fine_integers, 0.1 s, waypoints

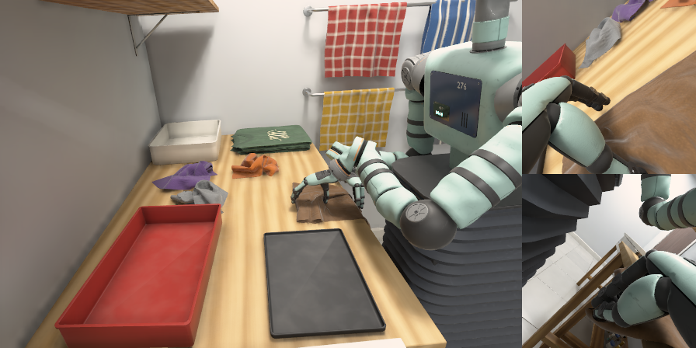R 280 -86 744, -6 45 -89, 0 89 45, 0, tips 10 34 105, 18 38 104, 3 42 106. L 447 -53 801, 16 -15 -97, -99 1 -17, 81, tips 13 7 103, 17 -86 105, 3 -89 106. Base. Camera 619 715 1258, -4 -90 -43, -100 6 -5
28031,-8591,74429,168,-29986,-7183,0,988,3367,10451,1803,3839,10421,261,4188,10565,44694,-5269,80085,-21776,22235,-3539,8060,1325,724,10294,1738,-8641,10509,338,-8907,10575,0,0,0

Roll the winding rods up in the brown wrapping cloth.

28040,-8313,73995,109,-30008,-7098,0,1629,6185,9029,1483,2213,9557,443,3089,9945,45142,-5220,79816,-22011,22431,-2488,8060,1285,616,10358,1750,-8932,10375,339,-8923,10573,13,-1,0
